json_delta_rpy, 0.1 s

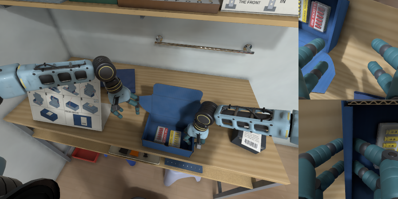R 447 -116 885, 0 0 -100, 1 100 0, 4, tips 19 -10 130, 19 10 131, -19 10 131, -19 -10 131. L 445 189 1026, 1 -26 -96, -30 92 -25, 61, tips 19 38 131, 19 -39 131, -19 -38 131, -19 38 131. Base. Camera 130 21 1498, 64 15 -75, 24 -97 0

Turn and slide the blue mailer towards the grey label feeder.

{"right": {"position": {"x": 0.7, "y": -0.1, "z": 0.3}, "grip": 0.00}, "left": {"position": {"x": 0.1, "y": -0.6, "z": 0.1}}}
